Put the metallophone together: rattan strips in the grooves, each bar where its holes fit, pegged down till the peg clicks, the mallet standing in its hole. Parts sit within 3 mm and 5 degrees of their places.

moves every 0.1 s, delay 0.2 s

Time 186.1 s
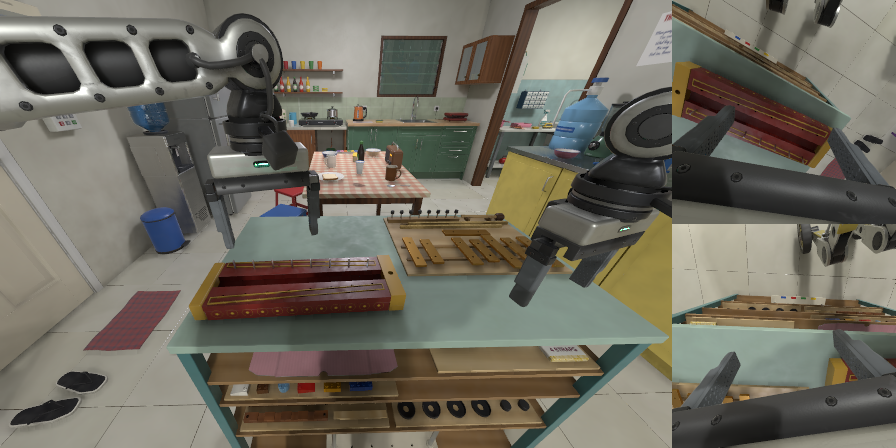C530 R574562305500600500404500472110e616502246 L475548319500600500404500472110e420503273 E483530

hold
B500500502
B500500507
B500500513
B500500520
B500500527
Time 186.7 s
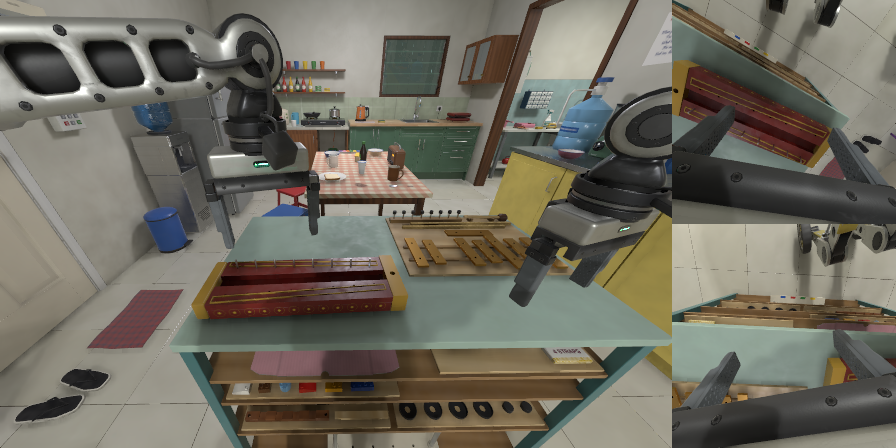C530 R574562305500600500404500472110e616502246 L475548319500600500404500472110e420503274 E483530

L499500500 B500500533
R499500500 B500500539
B500500545
B500500551
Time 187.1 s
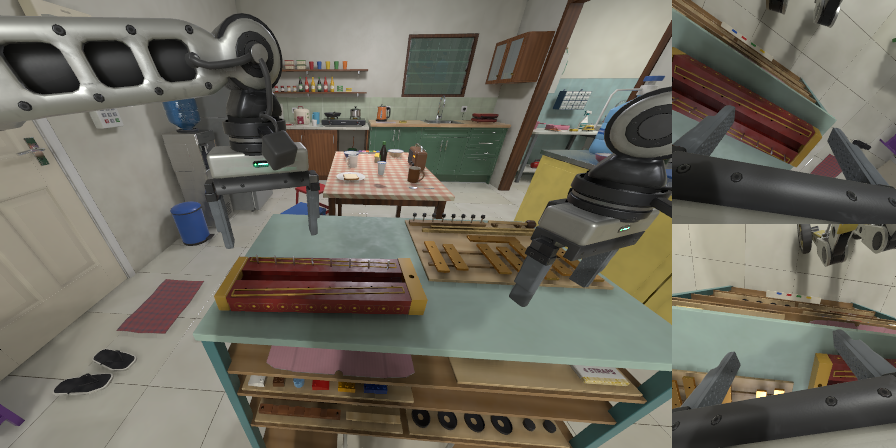C530 R574562305500600500404500472110e617502245 L475548319500600500404500472110e421503274 E483530

R500500501 B500500556
B500500560
B500500565
B500500569
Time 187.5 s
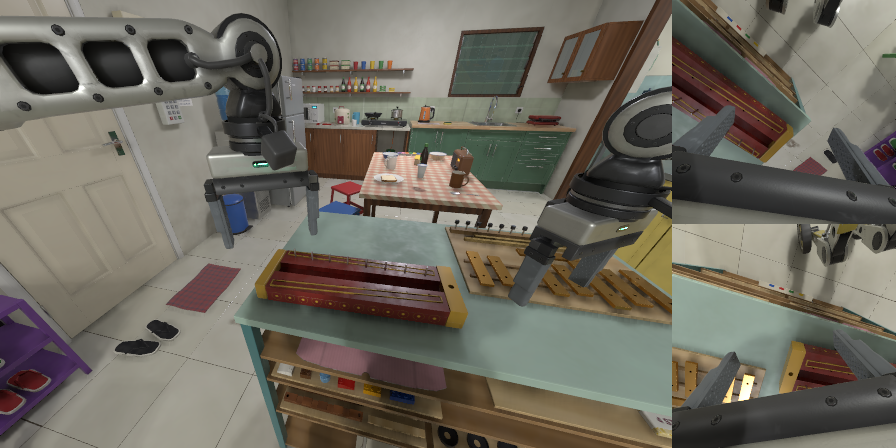C530 R574562305500600500404500472110e617502244 L475548319500600500404500472110e421503275 E483530

R499500500 L499500500 B500500572
B500500575
B500500578
B500500580
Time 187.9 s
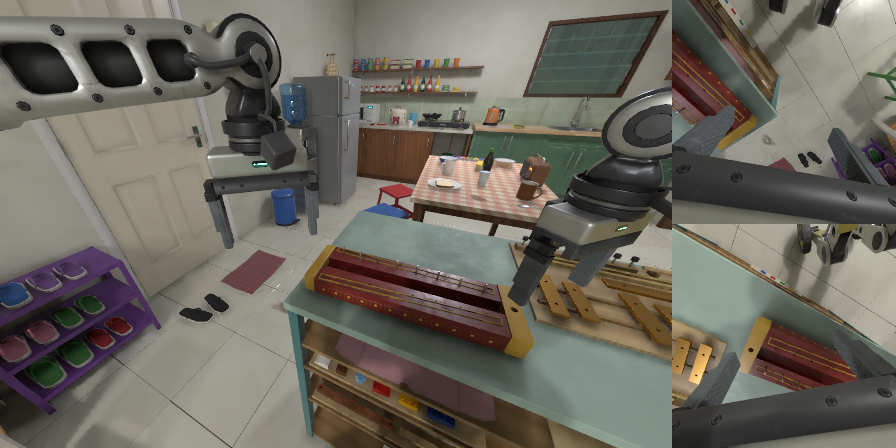C530 R574562305500600500404500472110e617502243 L475548319500600500404500472110e422503275 E483530

B500500581
B500500582
B500500583
B500500583
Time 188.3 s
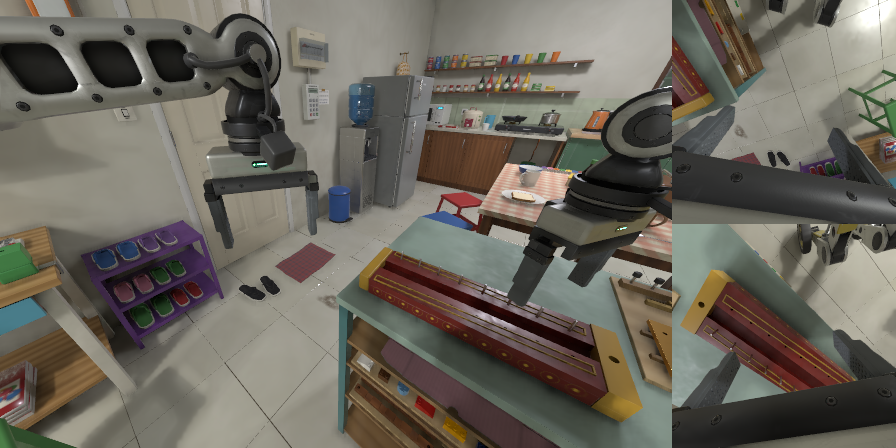C530 R574562305500600500404500472110e617502243 L475548319500600500404500472110e422503276 E483530

B500500581
B500500580
B500500578
B500500576
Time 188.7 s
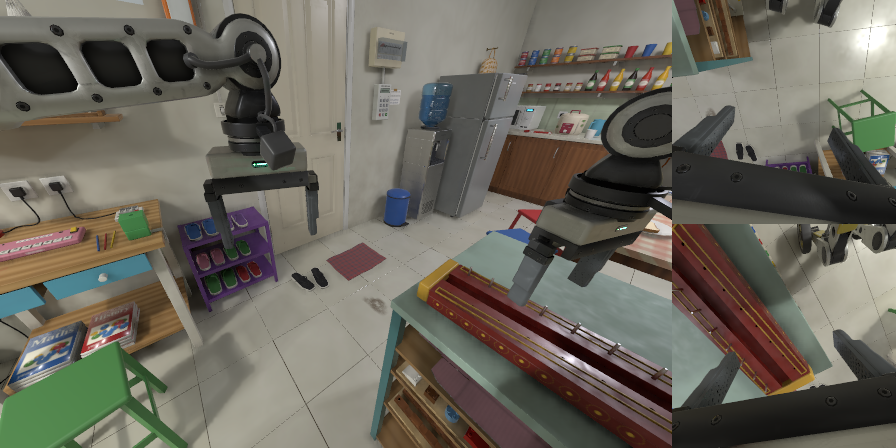C530 R574562305500600500404500472110e617502243 L475548319500600500404500472110e422503275 E483530

B500500573
B500500570
B500500566
B500500562
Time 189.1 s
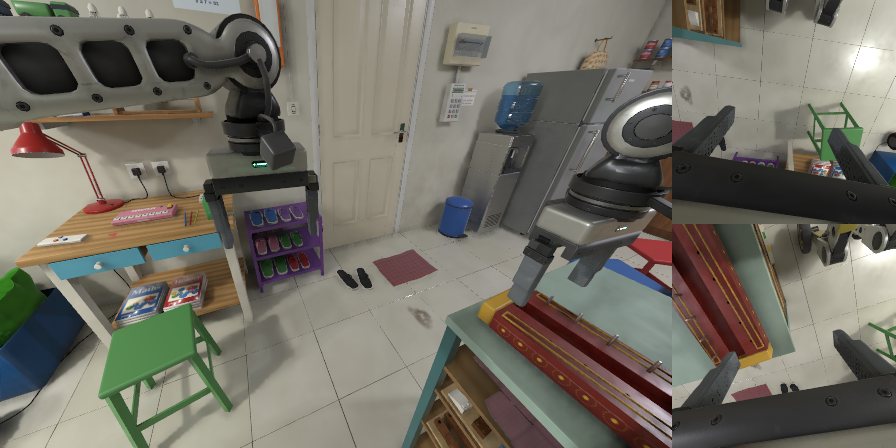C530 R574562305500600500404500472110e617502244 L475548319500600500404500472110e421503275 E483530

B500500557
B500500551
B500500546
L501500500 B500500541
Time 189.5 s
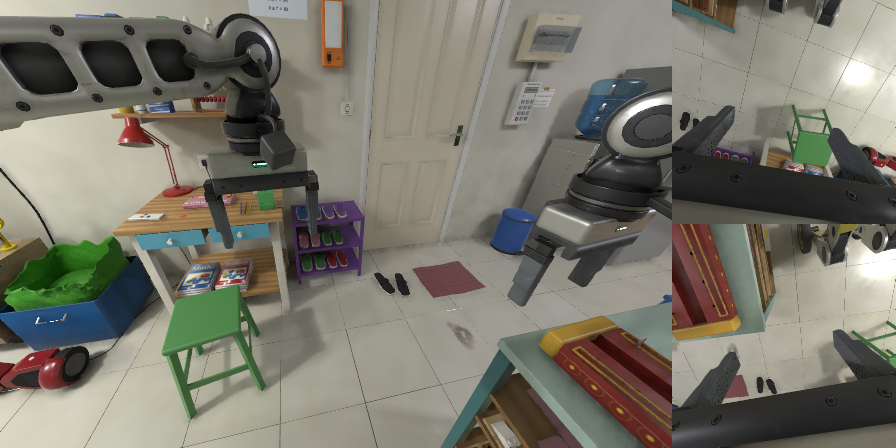C530 R574562305500600500404500472110e617502245 L475548319500600500404500472110e421503275 E483530

R501500499 B500500535
B500500528
B500500522
B500500515
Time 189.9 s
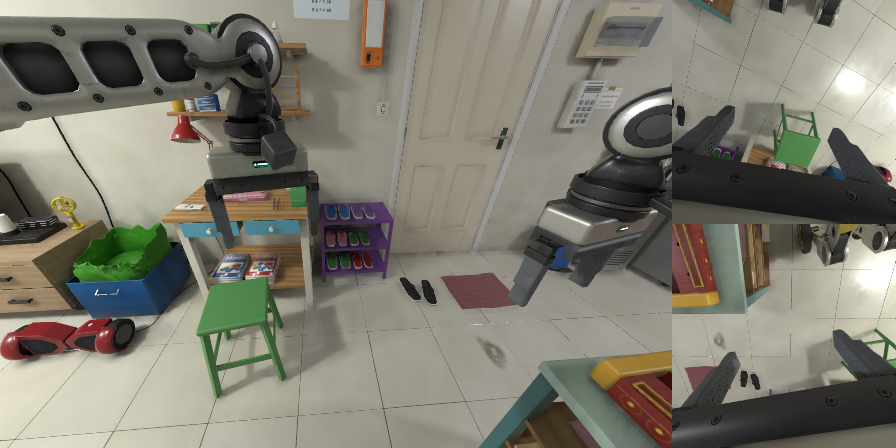C530 R574562305500600500404500472110e617502245 L475548319500600500404500472110e421503274 E483530

R501500500 L501500500 B500500508
B498500503
B492500501
B483500500
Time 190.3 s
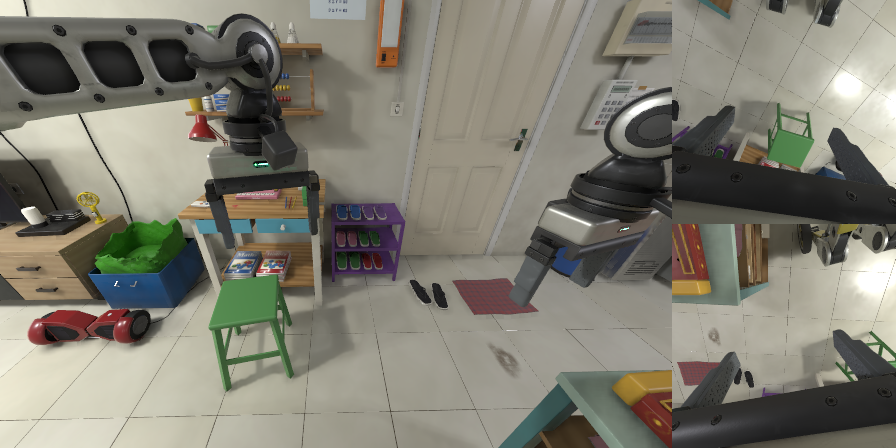C530 R574562305500600500404500472110e616502246 L475548319500600500404500472110e420503273 E483530

B472500500
B463500501
B454500501
B447500501
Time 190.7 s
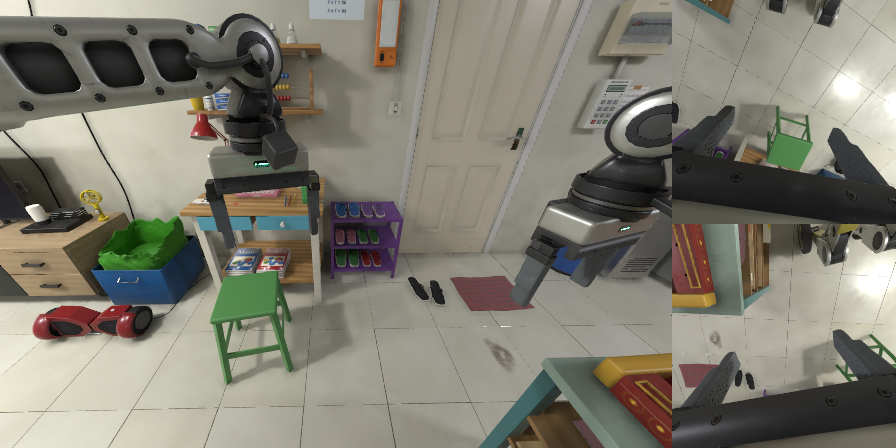C530 R575562305500600500404500472110e616502248 L475548319500600500404500472110e420503275 E483530

B442500502
B438500502
B435500502
B434500501
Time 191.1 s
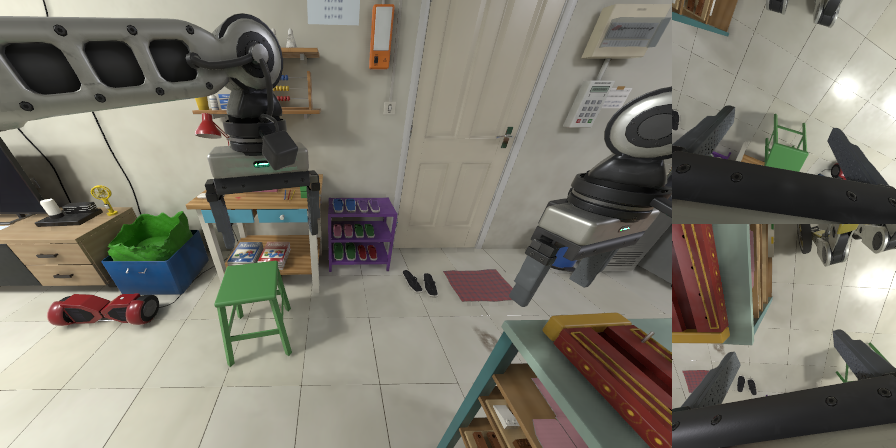C530 R574562305500600500404500472110e615502250 L475548319500600500404500472110e419503277 E483530

B435500501
B438500502
B442500502
B447500501
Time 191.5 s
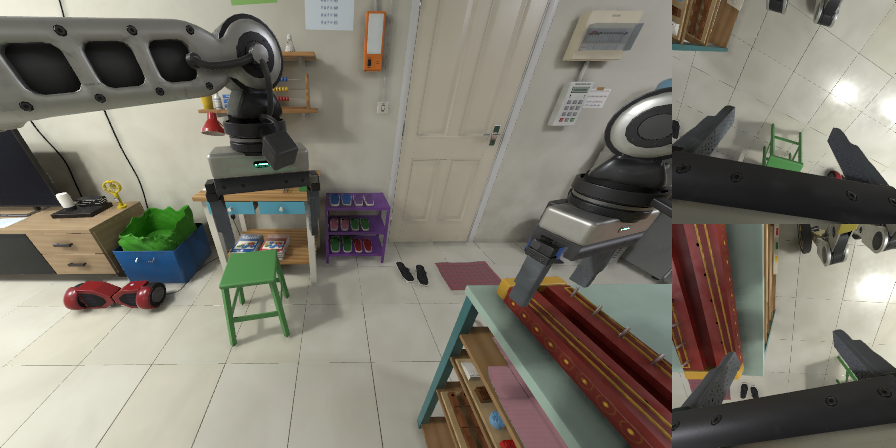C530 R574562305500600500404500472110e615502250 L475548319500600500404500472110e419503277 E483530

B453500501
B461500501
B470500501
B480500500
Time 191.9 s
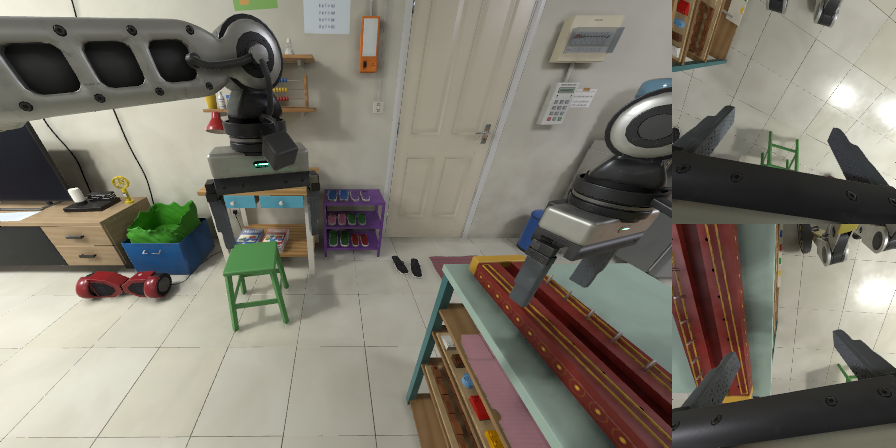C530 R574562305500600500404500472110e615502249 L475548319500600500404500472110e419503276 E483530

B490500500
B498500497
B501500488
B500500476
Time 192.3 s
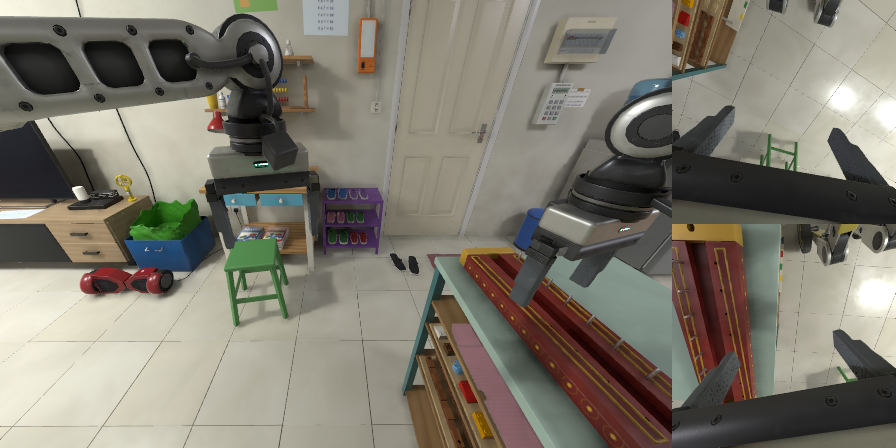C530 R574562305500600500404500472110e616502247 L475548319500600500404500472110e420503273 E483530

R501500499 B499500464
B499500454
L501500500 B500500445
R500500500 B500500437
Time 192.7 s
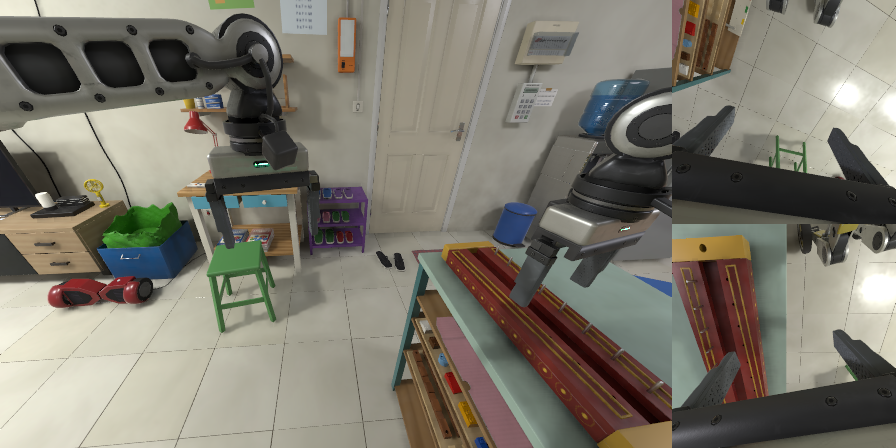C530 R575562305500600500404500472110e616502248 L475548319500600500404500472110e419503272 E483530

L501500500 B500500431
R501500499 B500499427
B500500425
B500500425
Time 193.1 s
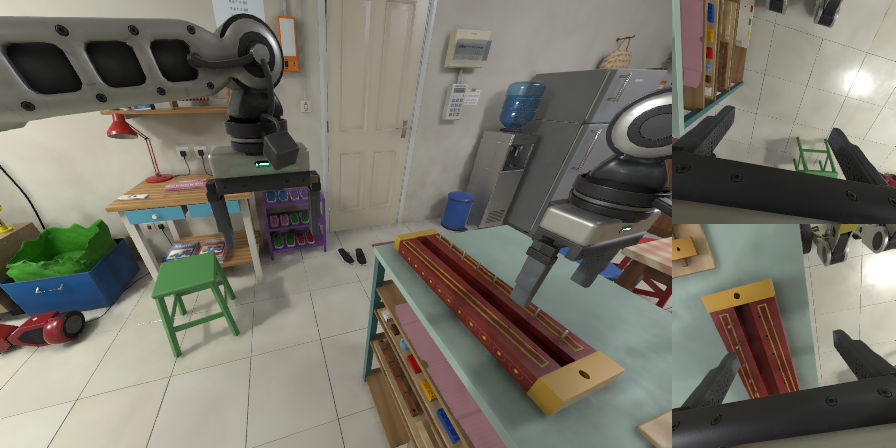C530 R575562305500600500404500472110e615502249 L475548319500600500404500472110e419503271 E483530

L500500500 B500500426
B500500430
B500500436
B500500443
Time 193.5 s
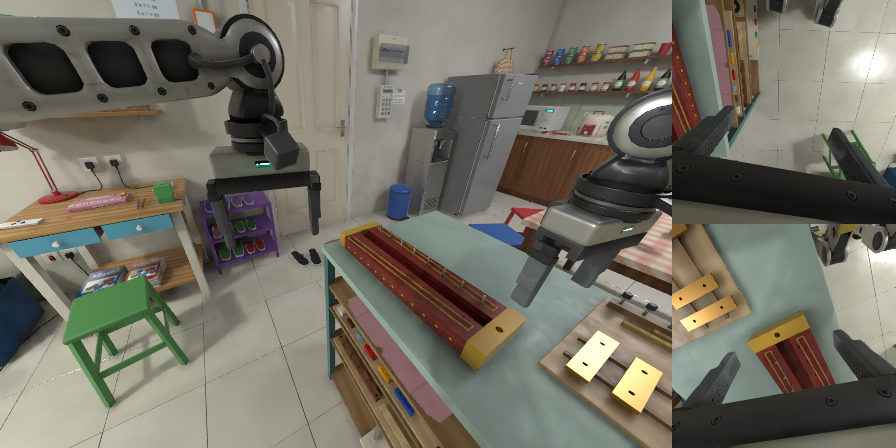C530 R575562305500600500404500472110e615502249 L475548319500600500404500472110e419503271 E483530

B500500451
B500500462
R499500500 L499500500 B500500473
B500500484
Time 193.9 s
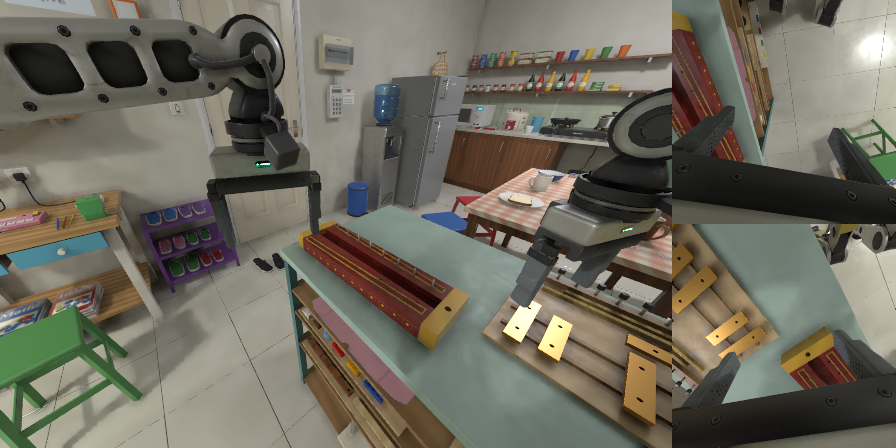C530 R575562305500600500404500472110e616502247 L475548319500600500404500472110e420503272 E483530

R499500501 L498500500
R499500501
hold
hold
